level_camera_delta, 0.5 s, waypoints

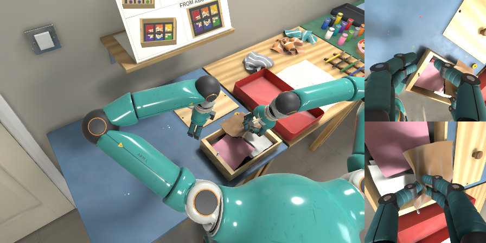R 292 756 589, -22 92 32, -50 -39 77, 0, tips 0 -12 144, 12 2 146, -12 1 146. L 82 692 527, -1 99 17, 44 -14 89, 30, tips 0 24 145, 12 -23 147, -12 -23 147. Base. Camera 862, 3 78 63, 100 -3 0

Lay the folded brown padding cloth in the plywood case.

R506507491500500500500t500522488i500483491m500482489 L500500500500500500501t500501500i500500500m500500500 B500500500
